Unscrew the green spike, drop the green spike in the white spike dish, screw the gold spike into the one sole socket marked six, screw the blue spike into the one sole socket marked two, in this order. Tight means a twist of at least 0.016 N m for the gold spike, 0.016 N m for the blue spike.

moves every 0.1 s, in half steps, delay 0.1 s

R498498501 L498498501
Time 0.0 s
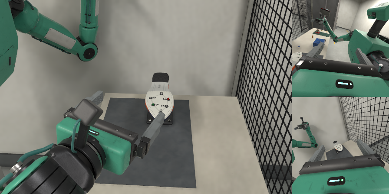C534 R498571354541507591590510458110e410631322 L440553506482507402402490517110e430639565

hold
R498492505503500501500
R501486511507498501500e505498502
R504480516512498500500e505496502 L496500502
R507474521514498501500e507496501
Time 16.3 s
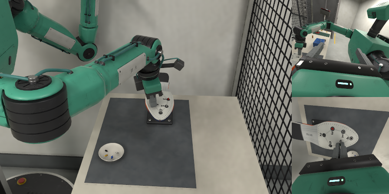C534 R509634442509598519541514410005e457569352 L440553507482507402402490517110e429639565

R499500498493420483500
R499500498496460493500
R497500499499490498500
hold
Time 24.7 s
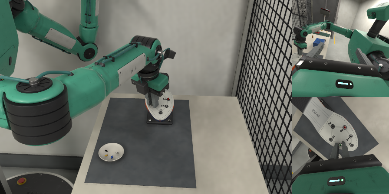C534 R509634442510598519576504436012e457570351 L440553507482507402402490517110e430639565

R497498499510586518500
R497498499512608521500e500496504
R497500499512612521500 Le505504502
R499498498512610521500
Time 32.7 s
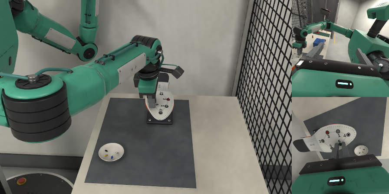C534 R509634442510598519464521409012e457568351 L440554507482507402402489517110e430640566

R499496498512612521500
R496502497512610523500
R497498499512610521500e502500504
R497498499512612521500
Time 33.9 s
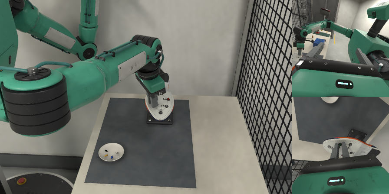C534 R509634442510598519473484595012e457565352 L440553507482507402402490517110e430639565

R499496498512612521500
R497496499512610521500e502496504
R496498497512612521500
R496498497513610520500e502494504
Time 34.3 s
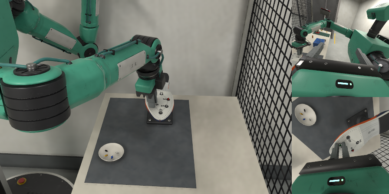C534 R509633442510598518553479582012e457563352 L440553507482507402402490517110e430639565

R499500498513612520500
R499498498512612521500e501492506
R497500499512610523500
R497498499512610521500e500490504
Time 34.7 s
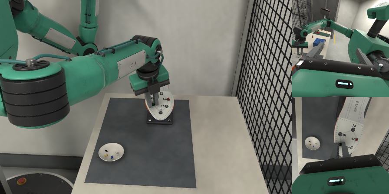C534 R509634442510598519598487514012e457562353 L440554507482507402402490517110e430639566

R498498496509586516500
R496498497505544509500
hold
hold
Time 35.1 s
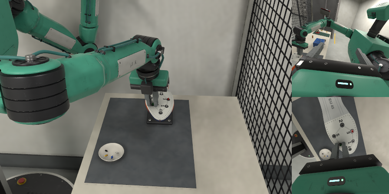C534 R509634442509598519597496475012e457561353 L440553507482507402402490517110e430639565

R499498498
R499498498501500497489
hold
R496498497500500500500
hold
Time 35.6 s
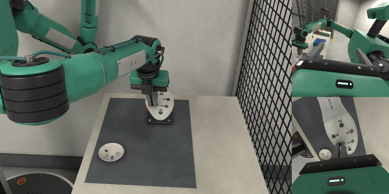C534 R509634442510598519597495475005e457561353 L440553507482507402402490517110e430639565

R496498497498476496500
R496498497493436488500e501504502
R497498499490408482500
R497498499488396479500
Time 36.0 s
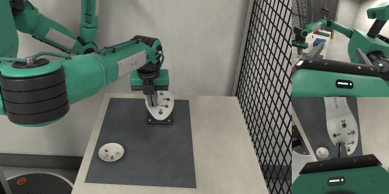C534 R509634442510598519599489505005e457561353 L440553507482507402402490517110e430639566

R497498499489396481500e501508502
R497496499489396481500
R497496499488396479500
R497496499488394479500e502512499
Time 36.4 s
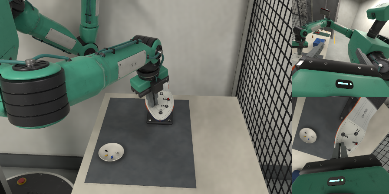C534 R509634442510598519566479572005e457563352 L440553507482507402402490517110e430639566

R496498497489394481500
R496496497489396481500e500504500
R496496497489396481500
R497498499488396479500
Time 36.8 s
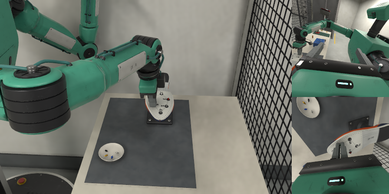C534 R509634442510598519493481598005e457565352 L440554507482507402402490517110e430639566

R497496499488398479500e501506502
R497496499491398480500
R497496499489396481500e500504500
R496496497488394479500
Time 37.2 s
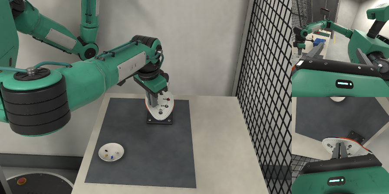C534 R509634442510598520425494566005e457566352 L440553507482507402402490517110e431639566

R496496497488396479500
R496496497489396481500e501506502
R496496497489396481500
R497496499490394478500
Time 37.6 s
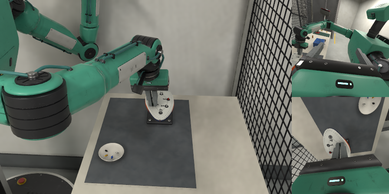C534 R509634442509598519401511495005e457567352 L440553507482507402402490517110e431639566

R497496499490396478500e503506501
R497496499491396480500 Le494500494
R496496497489396481500e502504504
R496496497488396479500
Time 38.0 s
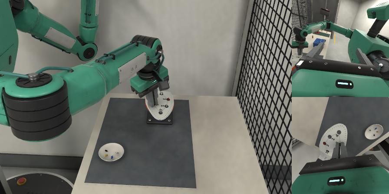C534 R509634442510598520434521428005e457569351 L440554507482507402402490517110e430640565

R496496497488394479500e500502500
R497496499491396480500
R497496499489396481500e501504502
R497496499488394479500 Le503502501
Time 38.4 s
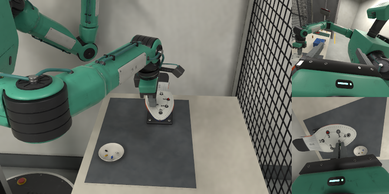C534 R509634442509598519506519402005e457569352 L440553507482507402402490517110e429639565

R496496497491416484500e501502502
R496492497498460492500 Le504502500
R496490497
hold
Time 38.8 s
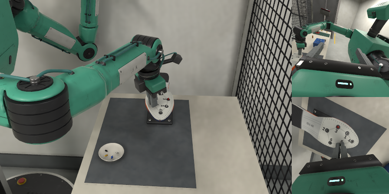C534 R509633442510598519552511415005e457570351 L440554507482507402402490517110e430639565

hold
hold
R496494497
R497496499
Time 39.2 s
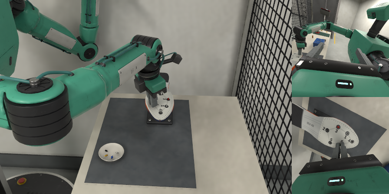C534 R509633442510598519552512415005e457570351 L440553507482507402402490517110e430639566

hold
hold
hold
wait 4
R496496500496462493500e502496504
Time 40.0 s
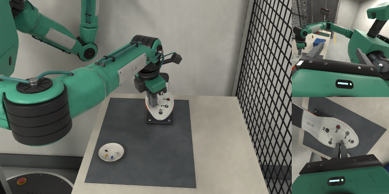C534 R509633442510598519551512415005e457570351 L440553507482507402402490517110e430639565

R496496500492430486500 Le502502499
R496496500494444489500e502498504
R497496499498478496514 Le507504501
R496496500500496500507e502498504
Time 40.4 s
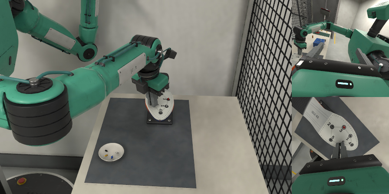C534 R509633442509598519577505437006e457569352 L440553507482507402402490517110e429639565

R496498497501506502500e501500502 Le508504502
R499496498506542506500e500496500
R496502497509580516500 Le505504502
R499496498511598519500e502500504
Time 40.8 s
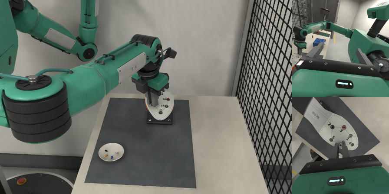C534 R509633442510598519563509423012e457569351 L440553507482507402402490517110e429639565

R497500499512602521500 Le503502501
R497496499511602519500e500492504
R496500497511602519500 Le505502502
R499496498511604519500
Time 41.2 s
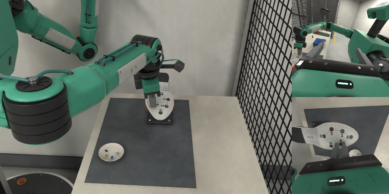C534 R509633442510598519492520402012e457568352 L440554507482507402402490517110e431639566

R497496499511602519500
R496502497512604521500
R499498498512602521500
R499500498511602519500e502498504
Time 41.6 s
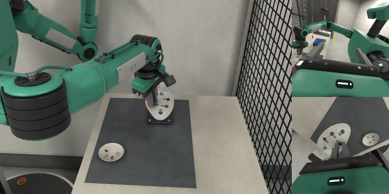C534 R509633442510598520425520437012e457568351 L440553507482507402402490517110e430639566

R497498499511602519500
R497496499511602519500e502496504
R496500497511596519500 Le505502502
R499498498507560512500e500494504
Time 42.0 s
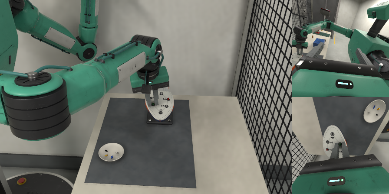C534 R509633442510598519401509506012e457567351 L440553507482507402402490517110e429639565

R499500498503522505500
hold
R496498497500500500500
R496498497500500500489
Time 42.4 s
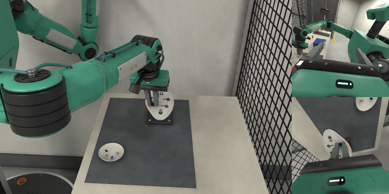C534 R509633442510598520403505524012e457566352 L440553507482507402402490517110e431639566

hold
R497498499
hold
R497498499499492498500
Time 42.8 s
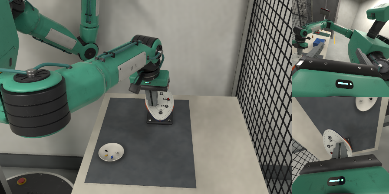C534 R509633442510598520403505525005e457566352 L440553507482507402402490517110e431639566

R497498499495458491500
R497498499491420484500
R497498499489400481500e502506504
R497498499491396480500
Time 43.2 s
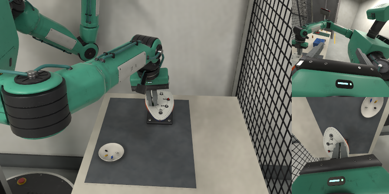C534 R509633442510598519402513485005e457567352 L440553507482507402402490517110e431639566

R497498499490396478500
R497498499488396479500e501504502
R497498499488396479500
R497498499489396481500
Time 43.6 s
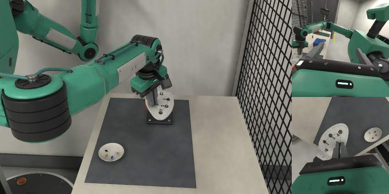C534 R509633442510598519442521421005e457568352 L440553507482507402402490517110e430639566

R497498499489396481500e501504502
R497498499491396480500
R497498499490396478500
R497498499489404481500e500506500
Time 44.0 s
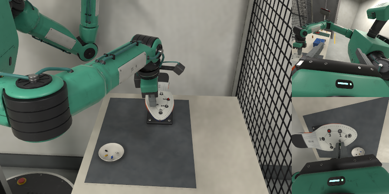C534 R509633442509598519516517403005e457569351 L440553507482507402402490517110e430639566

R497494499493438488500
R497492499
hold
hold
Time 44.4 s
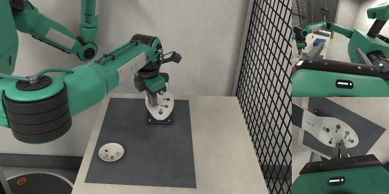C534 R509633442510598519552511415005e457569351 L440553507482507402402490517110e430639565

hold
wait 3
R498498496
hold
R498500496
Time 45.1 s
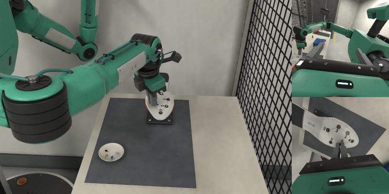C534 R509633442510598519551511415005e457569351 L440553507482507402402490517110e430639565

hold
hold
R496490497
R492486493
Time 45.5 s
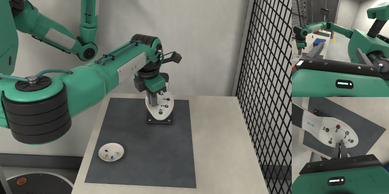C534 R509633441510598519551511415005e457569351 L440553507482507402402490517110e430639565

R477488487503500496500
R461496478504500491500
R442512468507500480500e466502434
R427530462510502472500e455508422
